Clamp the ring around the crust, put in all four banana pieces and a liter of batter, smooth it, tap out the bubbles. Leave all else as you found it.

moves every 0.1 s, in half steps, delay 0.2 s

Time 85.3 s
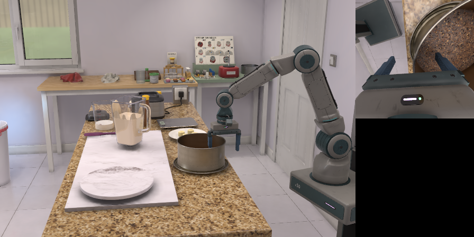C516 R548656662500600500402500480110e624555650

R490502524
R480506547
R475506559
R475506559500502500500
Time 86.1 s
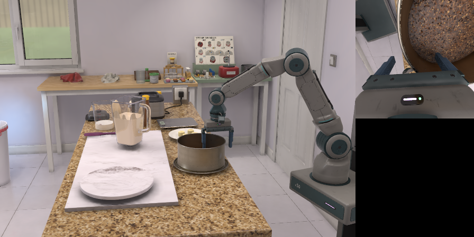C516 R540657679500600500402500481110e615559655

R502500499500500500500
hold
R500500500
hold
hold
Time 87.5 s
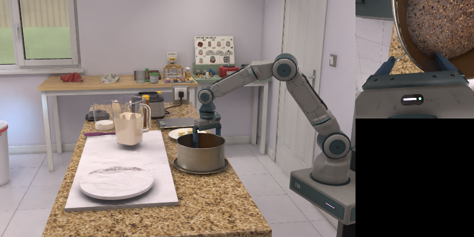C516 R528658686500600500422500438110e605566661

R490500485500460500500
R493500483500458500500
R493500483500458500500
R494500481498460501500
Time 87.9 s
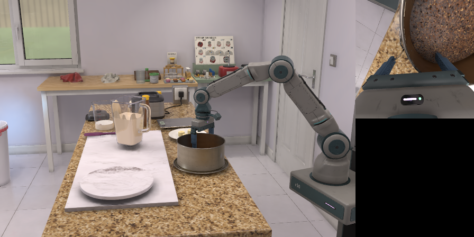C516 R525658683500600500444500417110e604567662

R492500477498460501500
R487500473500464500500
R483500468500470500500
R489500476499482498500
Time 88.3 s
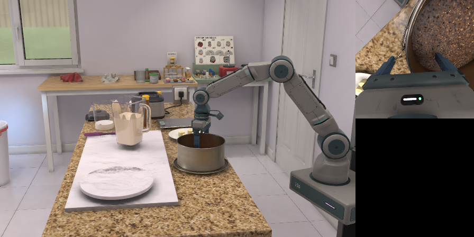C516 R524658680500600500468500405110e604567662

hold
hold
hold
R500452500
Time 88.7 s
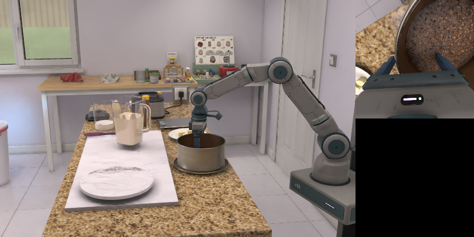C516 R522658676500600500479500402110e602568662

R500402500501500502500
R500378496502504508500
R501384490505508513500
R503390485512514523500
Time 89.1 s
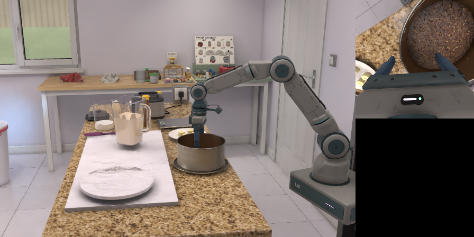C516 R522644676499600501479500402110e608564661

R505392479517520532500
R504396475517522536500
R504402475518524538500
R504404475518524538500
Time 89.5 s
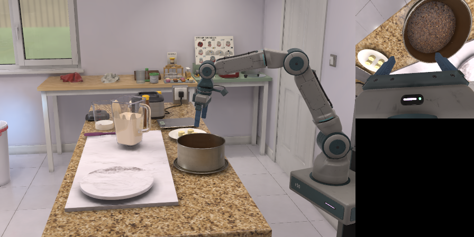C516 R523620673481597511467504406110e623555655

R507400476518522538500
R505400477520522537500
R505400477520524537500
R507400476518524538500
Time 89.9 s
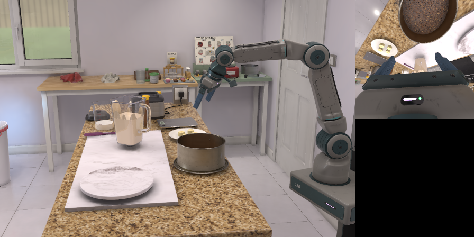C516 R524599667458586529450505414110e638550651

R508406477517522536500
R504440486512514523500
R500480496505504509500
R498500501
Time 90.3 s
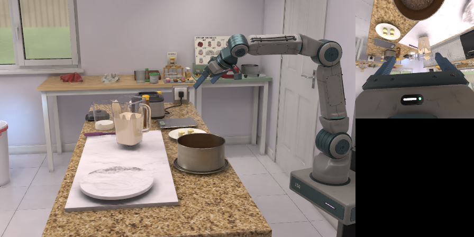C516 R526578662444567548435500424110e644549650

hold
hold
hold
hold
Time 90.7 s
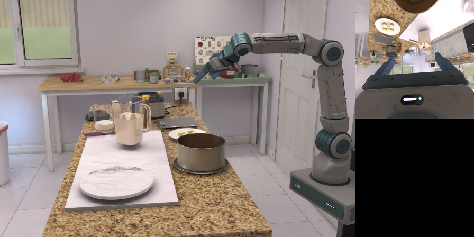C516 R526578662443567548435500424110e645549650

hold
hold
R500492500e499492503
R500480500e499478503
R501464502e500464500
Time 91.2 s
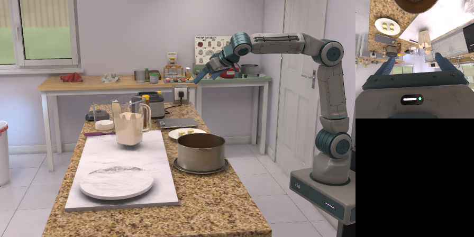C516 R526576662443567548435500424110e645548650

R500454500e500458500
R500446500e498458501
R501452502e498460501
R500458500e500460500
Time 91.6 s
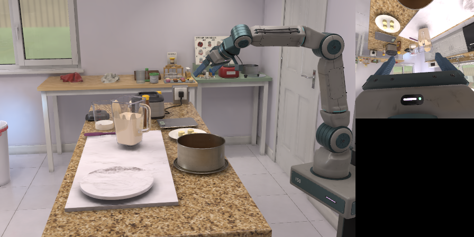C516 R526566662443567548435500424110e644540650

R500462500e499460498
R499462498e499460498
R500460500e500460500
R500460500e500460500
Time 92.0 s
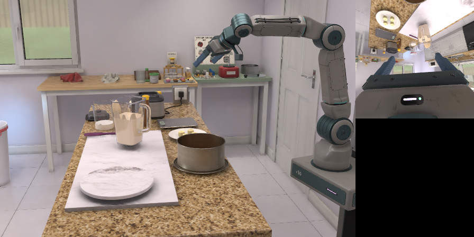C516 R526559662443567548435500424110e644531650

R500460500e500460500
R500462500e500460500
R500470500e500460500
R500484500e501470502
